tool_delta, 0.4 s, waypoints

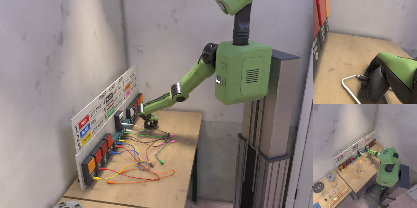R -82 882 1706, -16 96 22, 74 -3 67, 6, tips 18 31 105, 18 59 108, 7 44 74, -10 40 66. Base. Camera 877, -2 39 92, 100 4 0

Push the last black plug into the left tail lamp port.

R499502496499503501499t500497501i502493499m500500500r500500499 B500500500
